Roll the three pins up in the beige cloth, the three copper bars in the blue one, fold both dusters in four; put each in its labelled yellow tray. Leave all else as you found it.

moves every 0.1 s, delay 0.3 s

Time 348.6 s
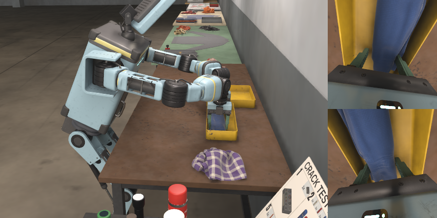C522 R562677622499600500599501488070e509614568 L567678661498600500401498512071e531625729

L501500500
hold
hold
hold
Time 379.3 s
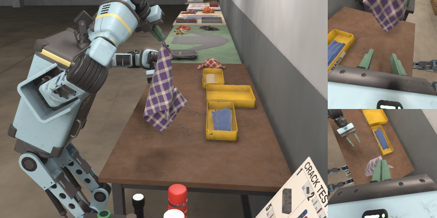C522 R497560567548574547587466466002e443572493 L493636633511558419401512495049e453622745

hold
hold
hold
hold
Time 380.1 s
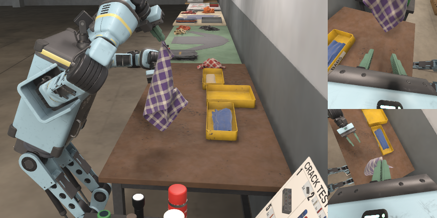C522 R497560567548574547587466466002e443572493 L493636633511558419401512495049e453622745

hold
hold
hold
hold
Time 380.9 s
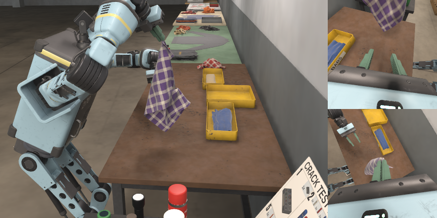C522 R497560567548574547587466466002e443572493 L493636633511558419401512495049e453622745

R501501508 L500498509502501500500
R501503517 L500497518505501500493
R501504528 L500495529509501500500
R502505535 L500494536512502500491
R503506538 L500493540513502500500
R503508537 L500493541513502500494
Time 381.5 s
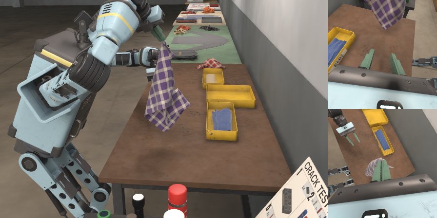C522 R497561572548574547587466465002e444572494 L493636638510562422401512496042e451620747

R501511536 L501493540514502501500e489485508
R501515533 L501493539515502501500
R501522527e508501509 L502493536515501500500
R499529520 L503493531514501500500
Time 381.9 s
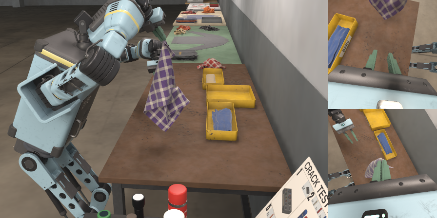C522 R498564588548574547587466465002e450569502 L493633655508575435401512502030e445614751

R497534507 L503496521513501501500
R496536495 L502499511512501501500
R495536486 L502501502511501501500
R494534482 L502503497511501502500
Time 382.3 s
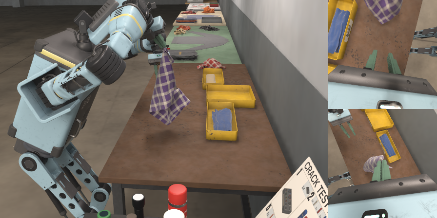C522 R498574598548574547587466465002e454569507 L494629670507587452401511506030e443609752

R494532479 L502504494510501501500
R494530478500500501500 L502504491509500501500
R494530476 L502505489509500501500
R494530476e481518478 L502505487509501501500
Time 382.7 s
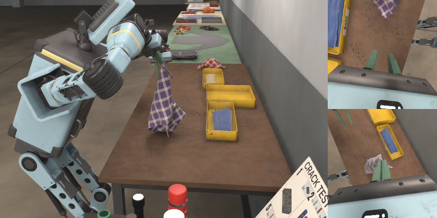C522 R496589592548574547587465465002e453578499 L495630671504594467401507509030e451609748

R493531475496498503500e482514481 L502505485508501501500
R493532474493497506500 L501505484508500501500
R493531474491497507500 L502506483507500501500e520493481
R493531473491497507500 L502506481507500501500e519490482
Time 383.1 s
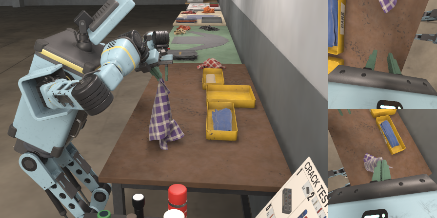C522 R493603582547575547588466466002e446587489 L495632666502598479401505511030e461610742

R493531473491498507500 L502506480507500500500e519487479
R493531473491498506500 L502506479507500501500e518487479
R493530474492497505500 L502506479506500501500e516485479
R494531474494498505500 L502506479505500501500e515486478
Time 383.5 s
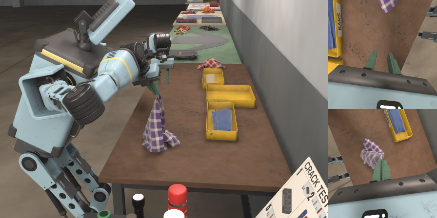C522 R491616570537584538592471474002e440593483 L496635658501600490401502512030e470607733

R494531475496499503500 L502506479503500500500e513492480
R495530475 L502506479501500500500e512499480
R495529476 L501506478e511501481
R495529476 L502506478e510500481
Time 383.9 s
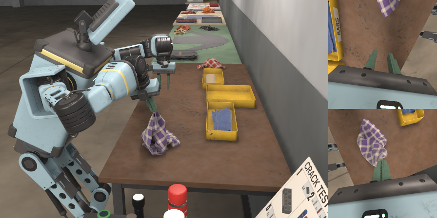C522 R488630559530591530595476479002e434597479 L497638649500600499401500512030e477601724

R495530476 L503506478
R496529477 L502506479
R496524482 L501505483
R497517487 L501503488
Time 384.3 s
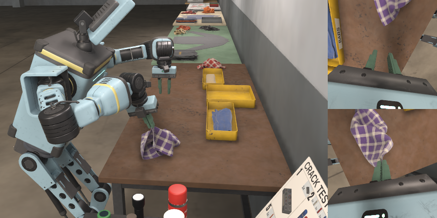C522 R486641550530591529595476480002e423603473 L498640641500600500401500512030e482601715

R499508493 L501501494
R500503498
L500500500
R500500500
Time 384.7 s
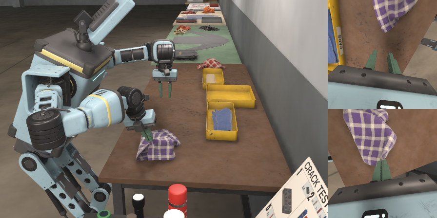C522 R484652541530591530595476480002e415607471 L499642633500600500401500512030e485602709

hold
hold
hold
L500502498500496500500
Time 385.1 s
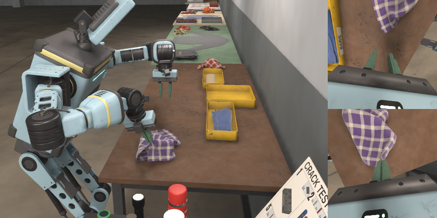C522 R485652541530591529595475480002e414607470 L499642633500600500401500512030e486602708

L500505497500492500500
L499508495500487500500
L499509494500484500500
L499510493500482500500
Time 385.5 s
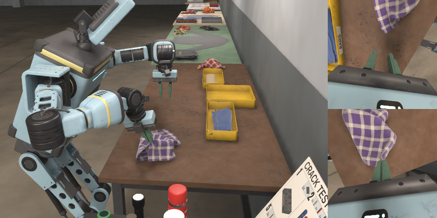C522 R485652541530591529595475480002e414607470 L499642633500600500400500509030e486602708

L499510493500481500497
L498510493500482500500
L498510493500482500500
L499511493500482500500e502501495
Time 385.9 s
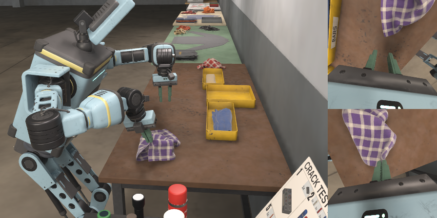C522 R485652541530591529595475480002e414607470 L498647630500600500401500483030e487604706

L499510493500482500500
L499510493500482500500
L499510493499482500500
L499510494500481500500
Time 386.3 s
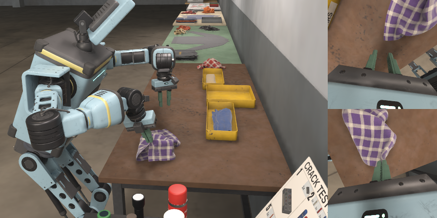C522 R485652541530591529595476480002e414607470 L497651627500600500410500457027e487605704

L499509494500481500500
L499509494500482500500
L499509494500482500500
L499508495500482500500
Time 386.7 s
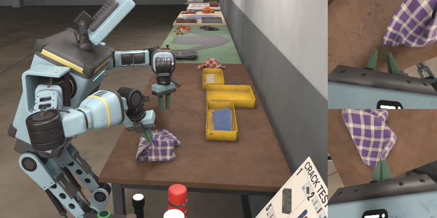C522 R485652541530591529595475480002e414607470 L497655624500600500425500434027e488607701

L499508495499482500497
L499512493499482500500
L498517492500482500500e501506493
L499520492500482500500
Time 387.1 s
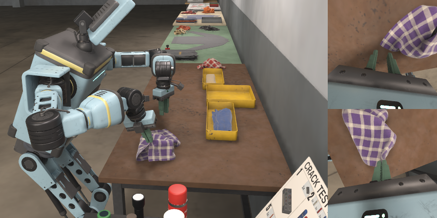C522 R485652541530591529595475480002e414607470 L497659621500600500446500416027e489610699

L499520493500482500500
L499517496500486500500
L499511497500490500500
L500506499500495500500
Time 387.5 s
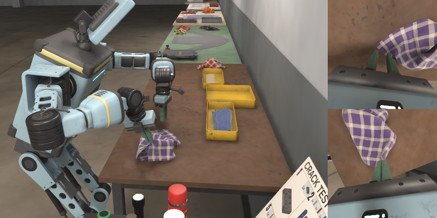C522 R485652541530591529595475480002e414607470 L496666618500600500471500404024e489613696

hold
hold
hold
hold
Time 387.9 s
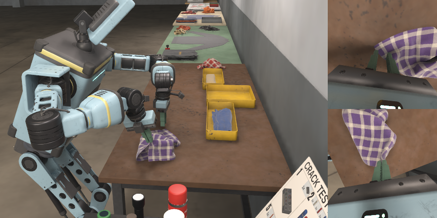C522 R485652541530591529595475480002e414607470 L496671617500600500483500401024e489616694

hold
L500499500
hold
L500499500
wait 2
L500517500500499500500
L500531500
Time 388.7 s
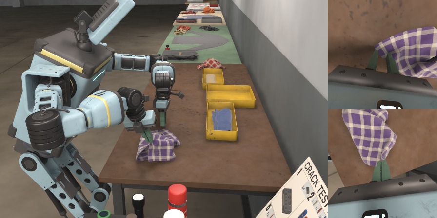C522 R485652541530591529595475480002e414607470 L496671617500600500483500401024e489616695

L500524500
L501507499499500499500
hold
hold
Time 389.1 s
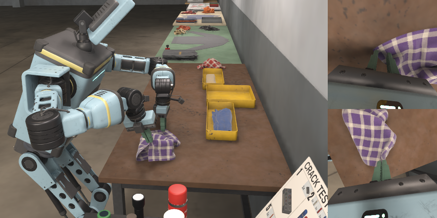C522 R485652541530591529595475480002e414607470 L496679617499600500484500401024e489620695

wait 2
L500501501
L500502501
L500502500
L500502500
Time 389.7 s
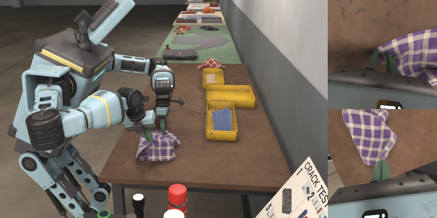C522 R485652541530591529595475480002e414607470 L496679617500600500484500401024e488621695

L500502500
L500502500
hold
R500500500 L500503500
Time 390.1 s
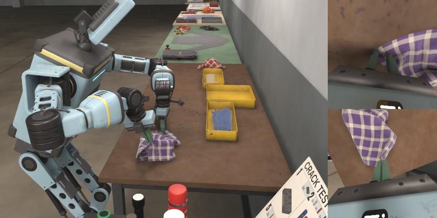C522 R485652541530591529595475480002e414607470 L496680617500600500484500401024e488621695

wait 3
L500503499500500500496
L500503499500500500490
L500503498500500500490
L499503498
L499503498
L499503498500500500492
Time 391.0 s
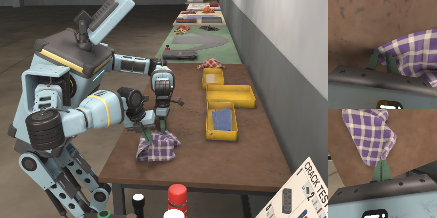C522 R485652541530591529595475480002e414607470 L496680617500600500484500401024e488621695

L499503498500500500494
L499503497500500501493
L499503497500500501495
hold
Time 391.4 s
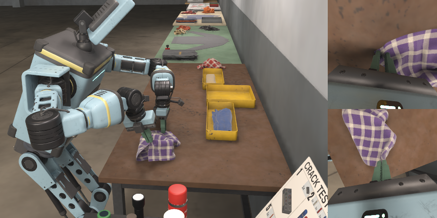C522 R485652541530591529595475480002e414607470 L496680616501600500484500401015e489621694

hold
hold
hold
hold
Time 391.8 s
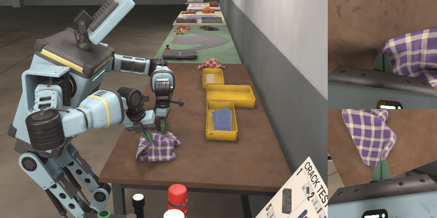C522 R485652541530591529595475480002e414607470 L496680615500600500484500401002e489621693

hold
R500500500500500500528
hold
hold
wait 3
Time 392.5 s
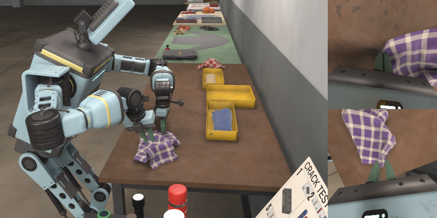C522 R484652541530591529595475480024e414607470 L496680615500600500484500401002e489621693

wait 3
R500496500500500500503 L500495500
R500491500500500500506 L501485500500501500500
R499486500 L502472501500502500500
R498483501500500500503 L501465501500502500500
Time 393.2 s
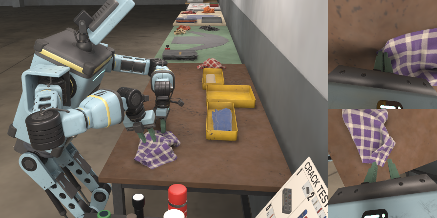C522 R484652541530591529595475480030e414607470 L496680615500600500484500401002e489621693

R498483502 L502462502500502500500
R500484505501500500500 L503461503500502500500
R501488507502500499500 L505461503500503499500e502476501
R502490508504501498504e500495500 L506462503500503497500
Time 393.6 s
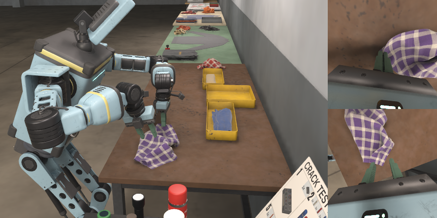C522 R484647541530591529595475480039e414606470 L496669616500600500482500402002e489616693

R502492508505501497500e498496500 L506462503500503496500
R503493508505502496500 L506461504500504496500
R503495510506502496500 L507462504500504496500
R503495511506501496504 L508462504500504496500e497474504
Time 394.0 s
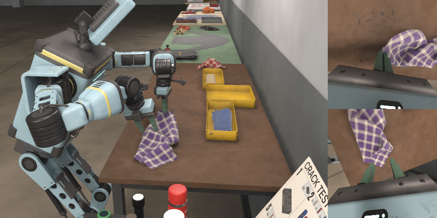C522 R484641544531589532594475478043e415604471 L498653617502600500479500402002e490607694

R503496511505501496500 L507462504500504496500e495467504
R503496512505502496500 L507462504500504496500e493464505
R503497513506502497500 L507462504500504496500e493471504
R503497514506501497503 L507462505500504495500e493475503
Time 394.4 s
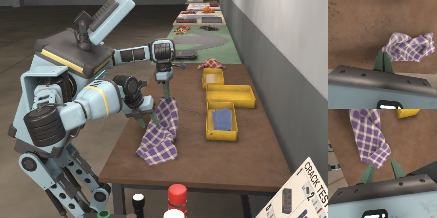C522 R485638548537584538592471474047e414604470 L501636619508600499473501404002e489597695

R503497515506501496500 L508462505500504495500e491473504
R503497516507502496500 L508462505500504496500e489470503
R502498518508502496500 L508462506500504496500e489473503
R502499519509502496500 L509463507501505495500e487472503
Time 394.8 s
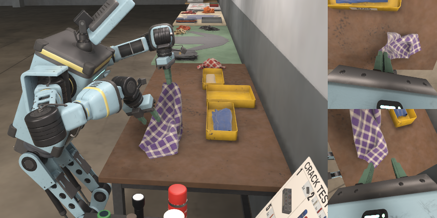C522 R487637554542579544590469469050e415604471 L504619621515599498468503405002e486584697

R503499520510502496500 L509463507501505495500e488475501
R503500521510502497500 L509463507500504495500e490481501
R503500522510503497500 L510462508500504495500
R503501522510503496500 L510462508501505495500
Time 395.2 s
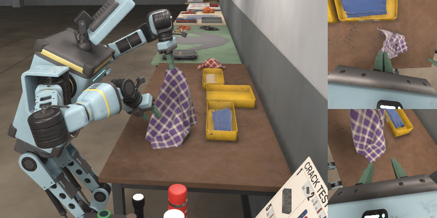C522 R488636561548571552587467463050e416606471 L508603623521598497462506408002e481571698

R502500522509502496500 L509463508501505495500
R502500521509502496500 L509465507501504495500
R502500518508502497500 L508471506501504495500
R501500513506501498500 L505479504
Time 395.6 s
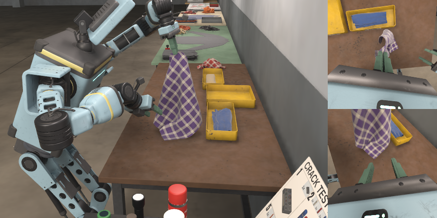C522 R489636571554560559584469455050e420609472 L512586627528596496456509411002e478564698

L503489502500501498500
R500500502
hold
hold
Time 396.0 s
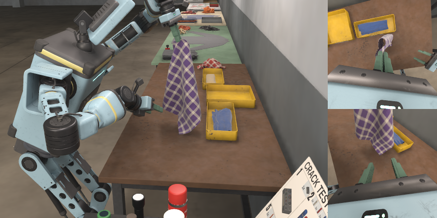C522 R490636578558550564581471450050e424613474 L515574629533594496452513413002e475559696

hold
hold
hold
hold
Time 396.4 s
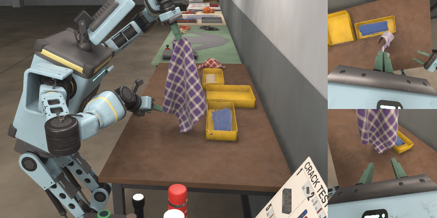C522 R490636579558550565581471449050e425613474 L516573629534594496452513413002e475559696

hold
hold
hold
hold
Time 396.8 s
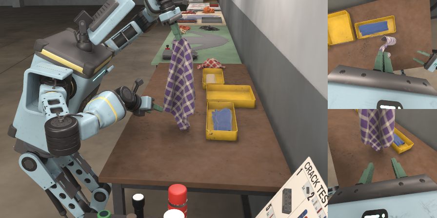C522 R490636579558550565581471449050e424613474 L516573629534594496452513413002e475559696

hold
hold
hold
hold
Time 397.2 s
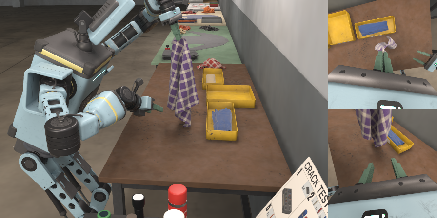C522 R490636579558550565581471449050e424613474 L516573629534594496452513413002e475559696

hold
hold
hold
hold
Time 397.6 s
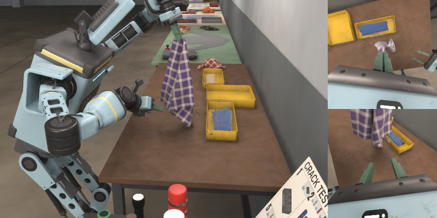C522 R490636579558550565581471449050e424613474 L516573629534594496452513413002e475559696

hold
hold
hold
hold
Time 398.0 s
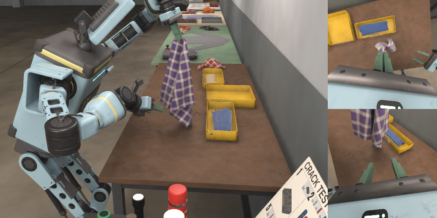C522 R490636579558550565581471449050e424613474 L516573629534594496452513413002e475559696

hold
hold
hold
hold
